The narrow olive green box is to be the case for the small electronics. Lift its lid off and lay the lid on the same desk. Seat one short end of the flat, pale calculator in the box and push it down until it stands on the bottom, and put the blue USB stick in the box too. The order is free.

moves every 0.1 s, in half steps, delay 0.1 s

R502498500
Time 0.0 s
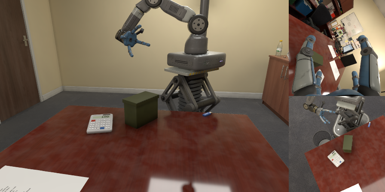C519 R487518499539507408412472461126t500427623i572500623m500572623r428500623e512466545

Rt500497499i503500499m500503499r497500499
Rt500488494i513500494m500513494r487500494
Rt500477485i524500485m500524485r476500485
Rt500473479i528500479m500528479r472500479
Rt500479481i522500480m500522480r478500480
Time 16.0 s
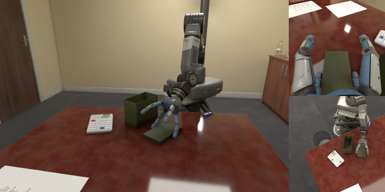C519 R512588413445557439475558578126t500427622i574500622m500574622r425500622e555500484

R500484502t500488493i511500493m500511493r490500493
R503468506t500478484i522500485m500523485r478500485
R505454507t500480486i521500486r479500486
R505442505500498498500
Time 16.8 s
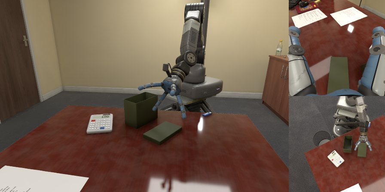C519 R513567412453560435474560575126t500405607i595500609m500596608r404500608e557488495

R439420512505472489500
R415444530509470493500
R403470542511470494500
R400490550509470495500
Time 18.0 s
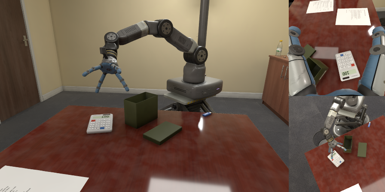C519 R458558438500569427438557554126t500405607i595500609m500596608r404500608e520504510

R450578517483488508500
R467574507483492508500
R480564503487494508500
R490548501491496505500
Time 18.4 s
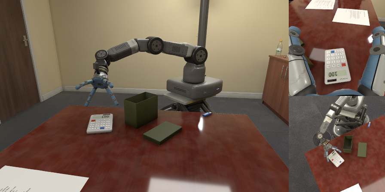C519 R448574441502560420430558542126t500405607i595500609m500596608r404500608e509524512

R496526501494498503500
R500508500
hold
hold
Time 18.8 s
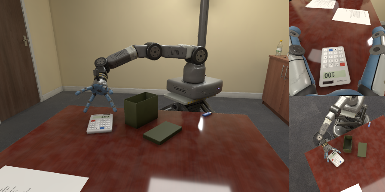C519 R447580441502558418428558539126t500405607i595500609m500596608r404500608e508532512

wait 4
R502498500
hold
R502496500
hold
R504502497
R507508493500498500500
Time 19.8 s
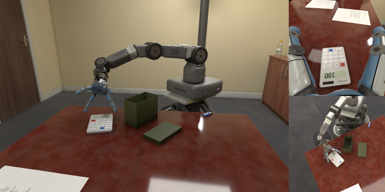C519 R448579441502558418428558539126t500405607i595500609m500596608r404500608e508531512

R509516489
R510520486500496500500
R509522489
R505524495
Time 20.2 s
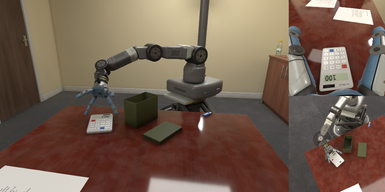C519 R449583438504558418428558538126t500405607i595500609m500596608r404500608e508534511

R502518500
hold
hold
hold
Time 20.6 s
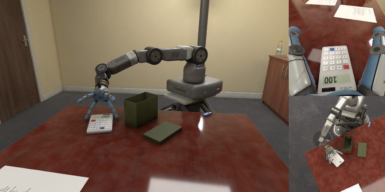C519 R449587438504558418428558537126t500405607i595500609m500596608r404500608e508538510

R502500500
R502504500
R502508500
R500508500
R502498500
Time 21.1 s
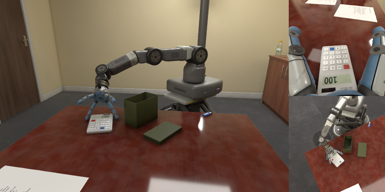C519 R450588438504558418428558537126t500405607i595500609m500596608r403500608e508538510

hold
R500498500
hold
hold
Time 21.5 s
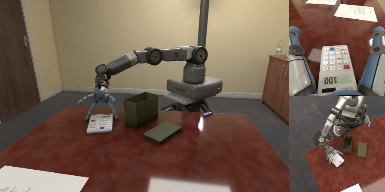C519 R450588438504558418428558537126t500405607i595500609m500596608r404500608e508538510

hold
R501498504t500504503i497500502m500495503r505500503
R499496508t500506504i491500506m500492506r508500506
R499496510t500516510i475500514m500477514r524500514
R501498510t500521511i466500515m500469515r532500515
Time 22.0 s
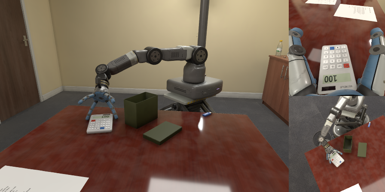C519 R449588439504558418428558537126t500409610i590500612m500591612r409500611e508537511

R501498510t500533513i449500511m500450512r550500512
R499498510t500529509i455500504m500454506r546500506
R499498510t500492498i518500494m500503499r497500499
R501498508t500485498i524500497m500494503r508500504
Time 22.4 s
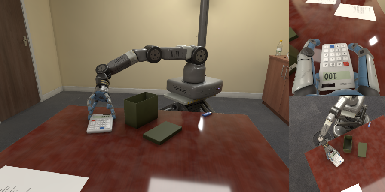C519 R449588441504558418428558537123t500440624i543500626m500576619r422500619e507535512

R503498506t500485497i509500500m500490504r497500499
Rt500504502i456500494m500473508r513500506
Rt500522505i436500483m500452506r534500508
Rt500536504i435500465m500433497r558500506
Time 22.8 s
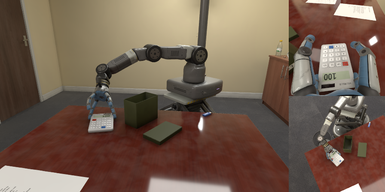C519 R449588442504558418428558537126t500429623i540500625m500574621r419500618e507534512

Rt500498499i541500501m500496502r514500506
Rr516500507
Rr519500508
Rm500493504r521500509
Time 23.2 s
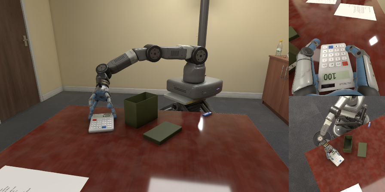C519 R450588442504558419427558537126t500433624i558500626m500576620r420500618e507534512

Rm500490504r523500508
R500500500498500500500m500487505r524500508
Rm500484506r525500508
Rm500482507r526500508
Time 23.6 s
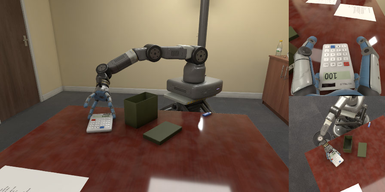C519 R449587441504557418427558537126t500431623i569500624m500579619r423500620e507534512

Rm500480507r527500508
Rm500478507r528500507
Rm500476508r529500507
Rm500474508r531500507
Rm500473508r532500507
Rm500471508r533500507
Rm500469508r534500507
Rm500467508r536500507
Rm500465508r537500507
Rm500464508r538500507
Rm500462508r540500506
Rm500461508r541500506
Rm500459508r542500506
Rm500457508r543500506
Rm500456508r545500506
Rm500454507r546500505
Rm500453507
Rm500451507r547500505
Rm500450506r548500505
Rr549500505
R502490500
R502476500
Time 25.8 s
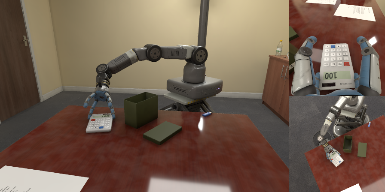C519 R449587442504557418427557537126t500431623i569500623m500577620r424500621e507534512

R500460500
R502452502
R506434497503494504500
R511416492506488511500
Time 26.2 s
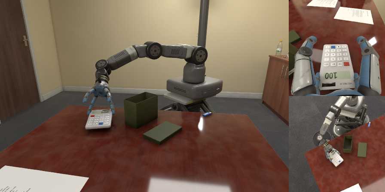C519 R449581442504557418427558537126t500431623i569500623m500577620r424500621e508530512

R522404487510482517500
R534400485515478518500
R546402482519476522500
R554408480523476523500
